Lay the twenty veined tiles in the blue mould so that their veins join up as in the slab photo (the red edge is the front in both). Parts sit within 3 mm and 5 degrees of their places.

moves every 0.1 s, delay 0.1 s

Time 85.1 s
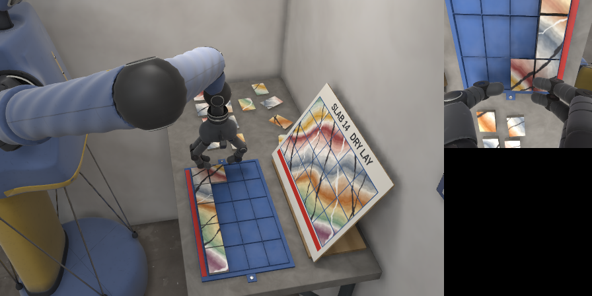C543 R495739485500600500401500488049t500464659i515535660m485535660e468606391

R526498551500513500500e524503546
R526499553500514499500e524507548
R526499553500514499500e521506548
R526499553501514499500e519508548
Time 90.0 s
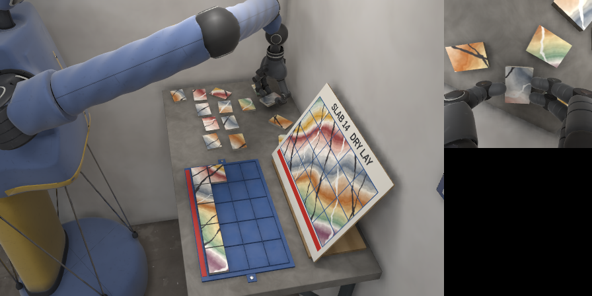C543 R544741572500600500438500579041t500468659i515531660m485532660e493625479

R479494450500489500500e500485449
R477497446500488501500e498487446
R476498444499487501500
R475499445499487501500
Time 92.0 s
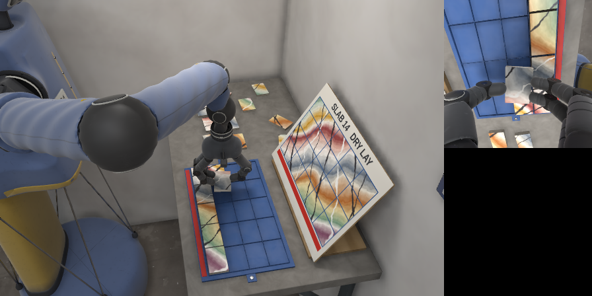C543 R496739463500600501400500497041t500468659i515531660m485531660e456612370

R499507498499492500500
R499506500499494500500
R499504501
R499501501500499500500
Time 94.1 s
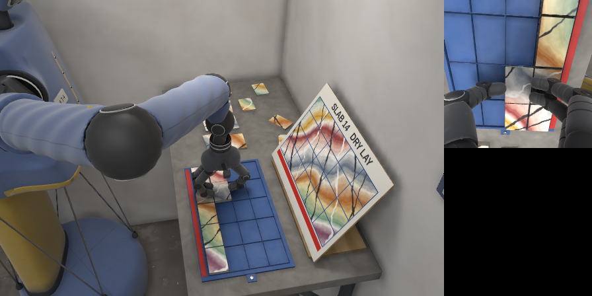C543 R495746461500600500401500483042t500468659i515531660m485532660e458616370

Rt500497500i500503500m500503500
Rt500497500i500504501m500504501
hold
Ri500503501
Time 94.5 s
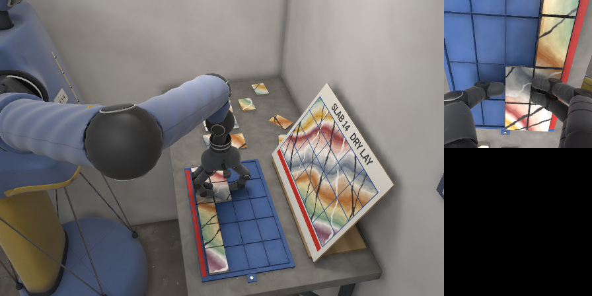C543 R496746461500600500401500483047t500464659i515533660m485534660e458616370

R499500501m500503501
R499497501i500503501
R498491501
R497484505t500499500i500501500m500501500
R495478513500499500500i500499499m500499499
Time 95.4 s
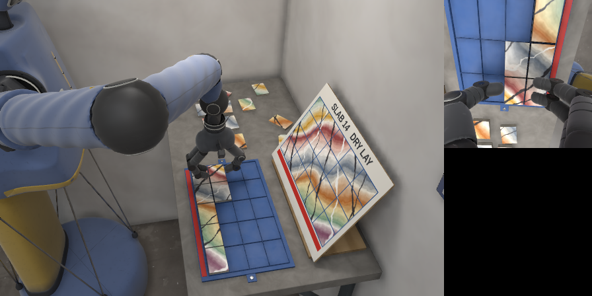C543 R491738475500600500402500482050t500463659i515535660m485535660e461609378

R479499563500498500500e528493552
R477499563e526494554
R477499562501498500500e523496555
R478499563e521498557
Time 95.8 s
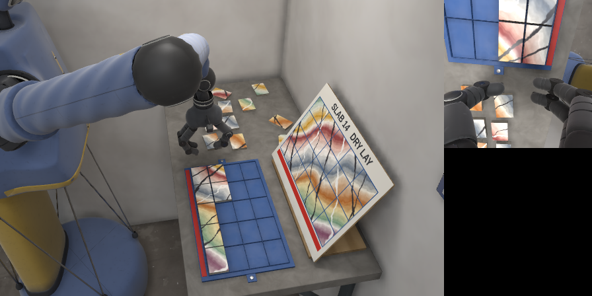C543 R482738502500600499402500480048t500464659i515535660m485535660e473604402

R478498564501499501500e519499559
R478499564501498501500e516500560
R479499563e512501559
R478499564501498500500e509502561
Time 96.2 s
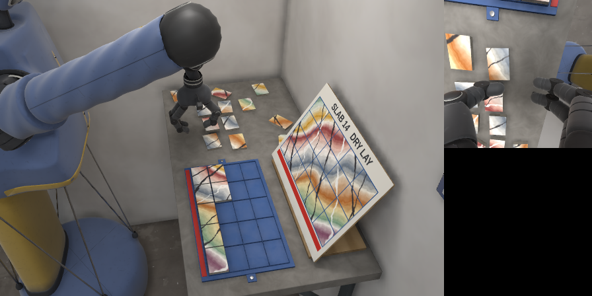C543 R474738529500600499403500477048t500464659i515535660m485534660e482602430

R478498563e506503560
R478499562501499500500e504504559
R478499562501498500500e501505559
R478499562e498506558
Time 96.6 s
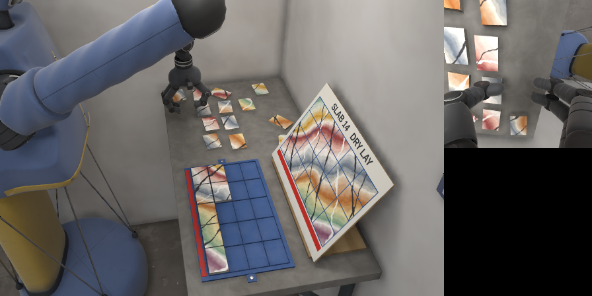C543 R465738557500600499403500476048t500464659i515535660m485534660e484602459

R479499560501499500500e495506556
R481499555501498500500e493505550
R484500545
R488501533501499500500
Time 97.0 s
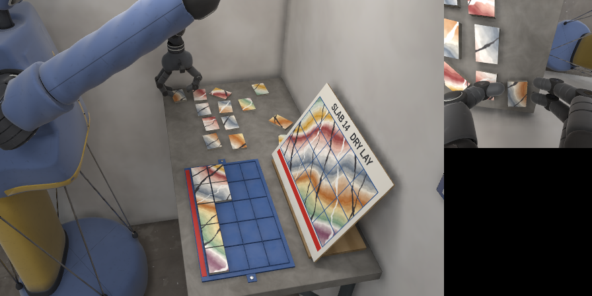C543 R457738582500600499404499473048t500464659i515535660m485534660e482604485

R492503521501499500500
R496507511501498499500
R498510504
R499509501
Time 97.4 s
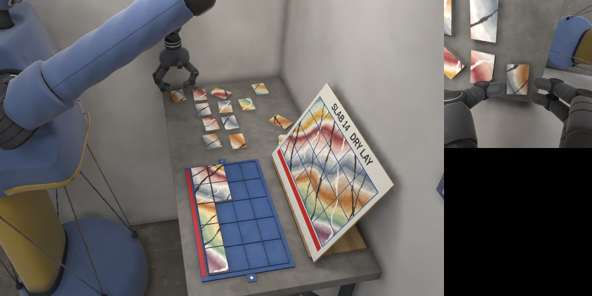C543 R454740590500600500404500471048t500464659i515535660m485534660e480606495

R499506500
R499503500
R499501500
hold
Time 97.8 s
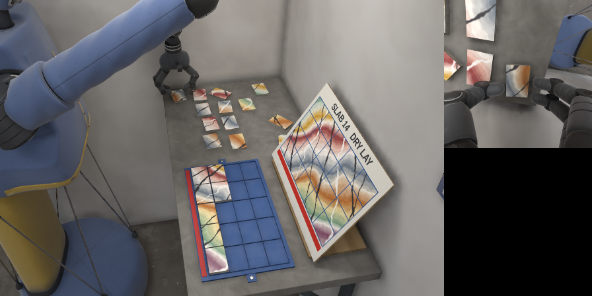C543 R454743590500600500404500471048t500464659i515535660m485534660e481608496

hold
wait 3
R499505501500499500500
R500511501
R500513501
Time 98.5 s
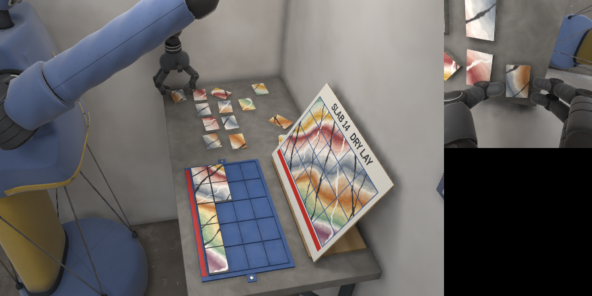C543 R454744590500600500404500470048t500464659i515535660m485534660e481609497

R500510500
R499505500
hold
hold
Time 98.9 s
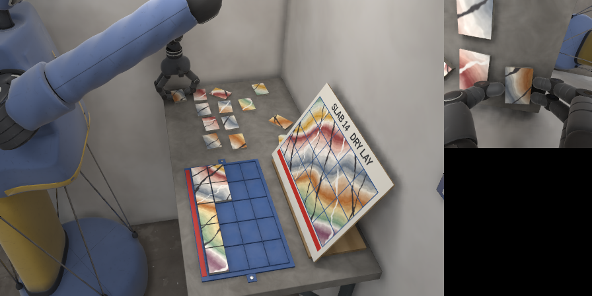C543 R454749590500600500405500470048t500464659i515535660m485534660e483612498

hold
Rt500504500i500494500m500495500
hold
Rm500495500
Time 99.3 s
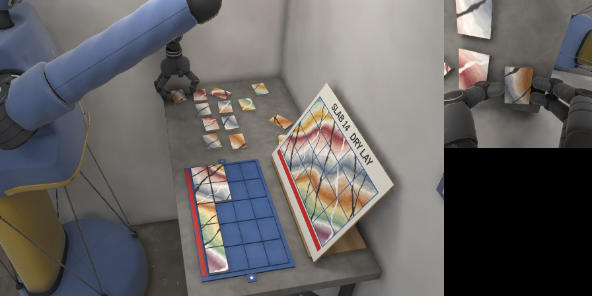C543 R454749590500600500405500470044t500466659i515533660m485532660e483612498

Ri500499500m500499500
Rt500504498i500498499m500498499
Rt500507497i500496498m500496498
Rt500509496i500494497m500494497
Ri500494498m500494498
R499496501e498496499
R499490500
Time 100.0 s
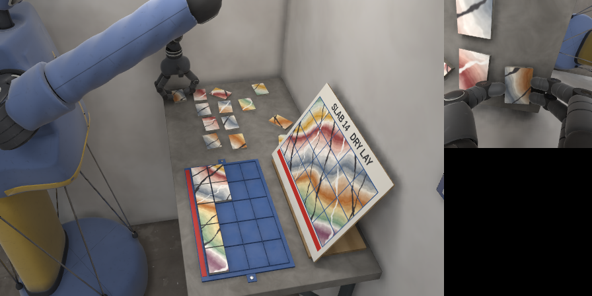C543 R454749590500600500405500470041t500467659i515531660m485531660e483612498

R500482496
R503476489
R507477476
R511484462e506488458
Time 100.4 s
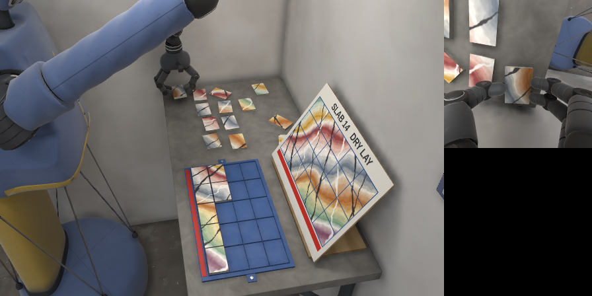C543 R455741587501600500405501470041t500467659i515531660m485531660e481607494

R515491451500501501500e508492449
R518496444e508495443
R518499441499502500500e507498442
R518499441e505499440
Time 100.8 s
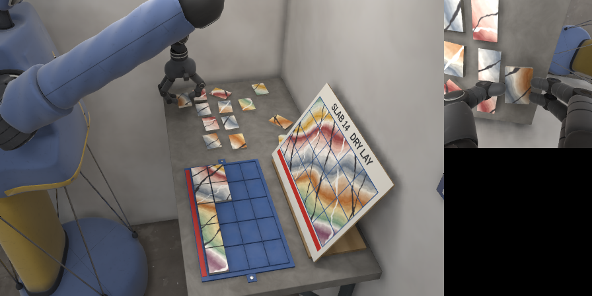C543 R462738564500600501404500471041t500467659i515531660m485531660e484603472

R517499442499501500500e501499440
R518498441499501500500e498499439
R518498441499502500500e495500438
R518499442e493502439
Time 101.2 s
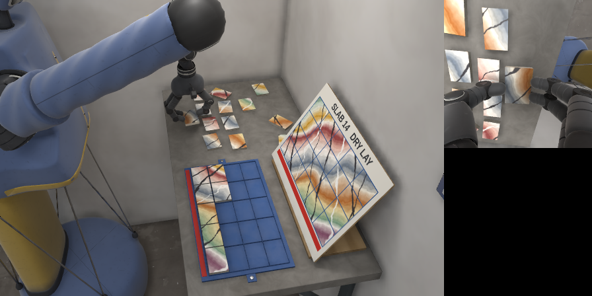C543 R470738538500600501404500473041t500467659i515531660m485531660e484602445

R518500441499501500500e489503440
R518498442499501500500e486504440
R518498443499502500500e484506440
R518499442e481506441
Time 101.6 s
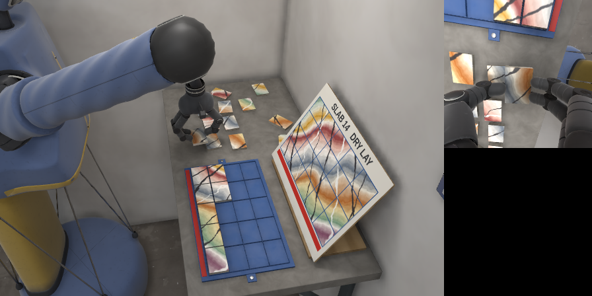C543 R478738512500600501403500475041t500467659i515531660m485531660e479603418

R518499442499501499500e478507443
R518498442499502499500e476509444
R517498442e474510446
R517498441499501500500e472511449
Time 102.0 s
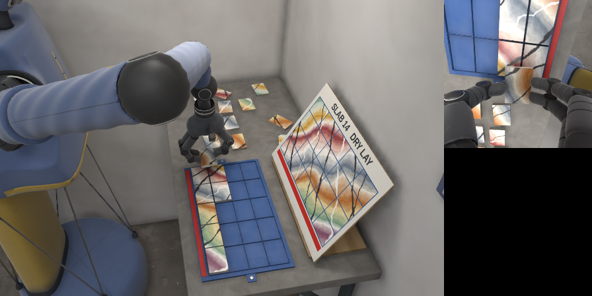C543 R485738486500600501403500477041t500467659i515531660m485531660e469606392

R518498442499501500500e471512452
R518498443499502500500e471513455
R517498446e472513461
R516498449498501499500e474513465
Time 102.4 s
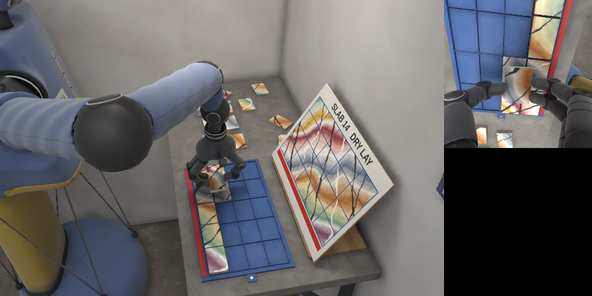C543 R493738460499600501402499479041t500467659i515531660m485531660e455611369

R513499458498502499500e479511474
R510499469e485509481
R506502481e492508488
R504506491499501499500e498507495
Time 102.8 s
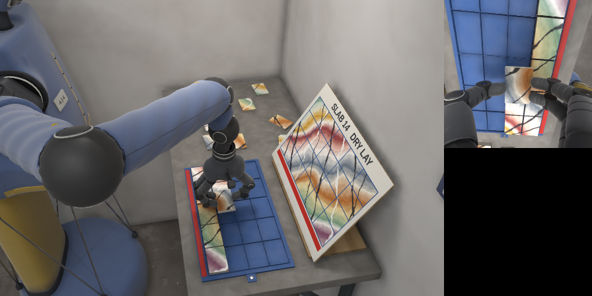C543 R498739443499600501402500481041t500467659i515531660m485531660e445616357

R501508497
R500507500499501500500
R499505501
R499502501
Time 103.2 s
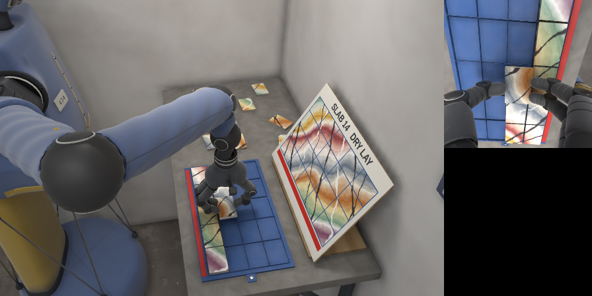C543 R499743442499600500402500482041t500467659i515531660m485531660e445618356

hold
hold
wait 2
R499499501
hold
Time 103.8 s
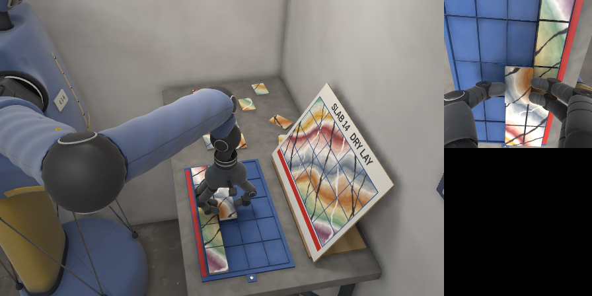C543 R499743442500600500402500482041t500467659i515531660m485531660e446618356

hold
hold
R499501501
R499504501
R499505501
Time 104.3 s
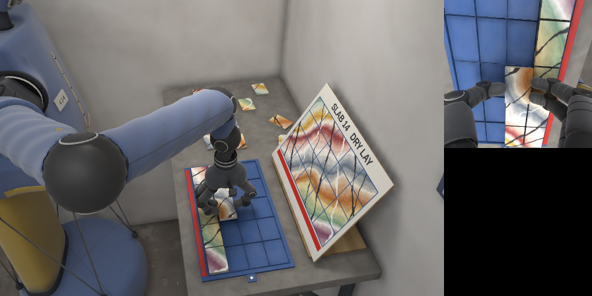C543 R499744442500600500402500482041t500467659i515531660m485531660e446619356

R499505501
R499504501
R499502501
hold
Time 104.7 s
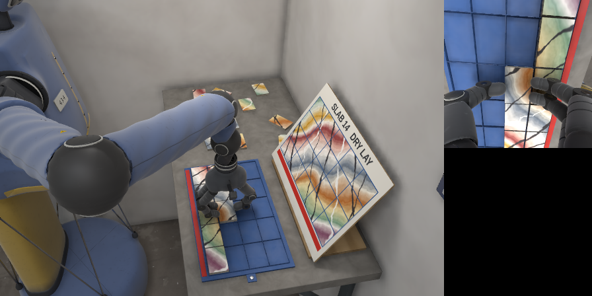C543 R499747442499600500402499482041t500467659i515531660m485531660e447620356

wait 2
Rt500505498i500497499m500497499
Rt500499500i500499500m500499500
Rt500498500i500502500m500502500
Rt500497500i500503500m500503500
Rt500497500i500504501m500504501
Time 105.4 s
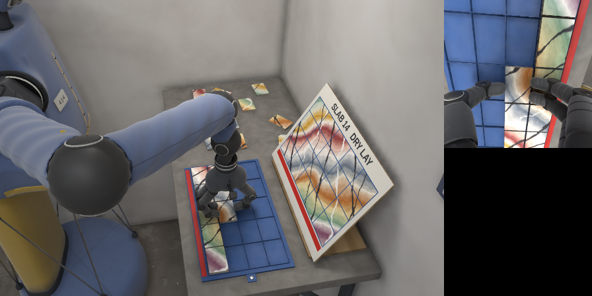C543 R499747442499600500402499482043t500466659i515531660m485531660e447620356

hold
R498496501i500503501m500503501
R498491501t500499500i500503501m500503501
R499484505i500501500m500501500
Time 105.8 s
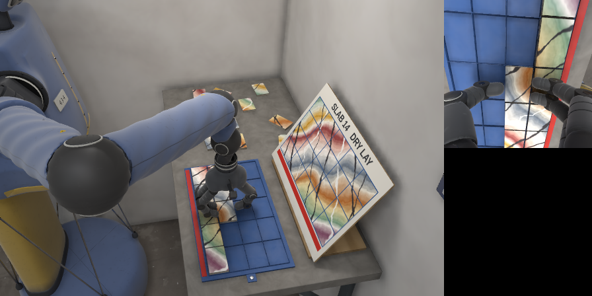C543 R499746442500600500402500482048t500464659i515534661m485534661e447620356

R501478514e502488507
R503480528e512484519
R505488544t500501500e524485531
R506495557e534488542
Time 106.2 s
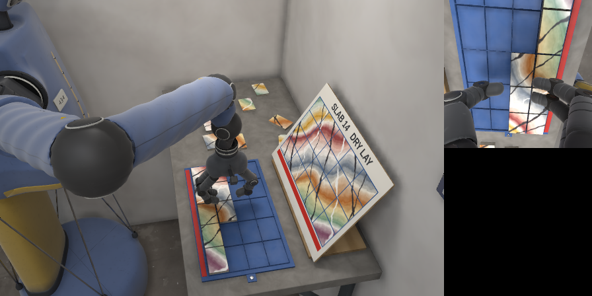C543 R500738450500600500402500482049t500463659i515535661m485535661e449615361

R508498564e537491548
R508498567e536493552
R507498566e533496552
R507498567e531497553
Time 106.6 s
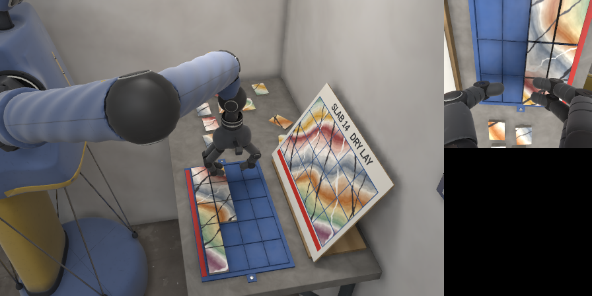C543 R504738477499600499402499482049t500464659i515535661m485535661e465609383

R507499567e529499555
R507499564e525501552
R506499558e520503547
R505499549e516504539
